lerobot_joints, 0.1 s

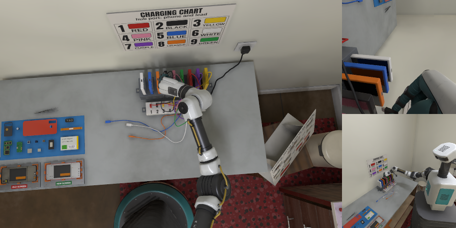R joints 26 48 72 81 -50 -102, 599 -531 1025, 72 -31 -62, 46 88 9, 0, tips 19 37 124, 17 54 125, 7 45 63, -10 43 56, -22 42 51. Torso joints 430. Base. Camera 300 -368 2091, 14 -9 -99, -56 -83 -1
{"j1.pos": 26.1, "j2.pos": 47.7, "j3.pos": 72.2, "j4.pos": 81.1, "j5.pos": -50.3, "j6.pos": -102.2, "grip.pos": 0, "thumb_x.pos": 18.5, "thumb_y.pos": 36.6, "thumb_z.pos": 124.4, "index_x.pos": 16.8, "index_y.pos": 54.0, "index_z.pos": 125.4, "middle_x.pos": 6.6, "middle_y.pos": 45.0, "middle_z.pos": 62.7, "ring_x.pos": -10.5, "ring_y.pos": 42.7, "ring_z.pos": 55.9, "little_x.pos": -22.1, "little_y.pos": 42.0, "little_z.pos": 50.8, "t1.pos": 430.3, "forward.pos": 0.0, "left.pos": 0.0, "turn_left.pos": 0.0}

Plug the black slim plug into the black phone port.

{"j1.pos": 25.5, "j2.pos": 47.5, "j3.pos": 73.2, "j4.pos": 79.2, "j5.pos": -49.7, "j6.pos": -102.1, "grip.pos": 0, "thumb_x.pos": 19.8, "thumb_y.pos": 49.9, "thumb_z.pos": 120.3, "index_x.pos": 18.4, "index_y.pos": 41.7, "index_z.pos": 120.8, "middle_x.pos": 6.6, "middle_y.pos": 44.8, "middle_z.pos": 63.1, "ring_x.pos": -10.7, "ring_y.pos": 42.9, "ring_z.pos": 55.6, "little_x.pos": -21.7, "little_y.pos": 42.0, "little_z.pos": 50.8, "t1.pos": 430.3, "forward.pos": 0.2, "left.pos": 0.0, "turn_left.pos": 0.0}
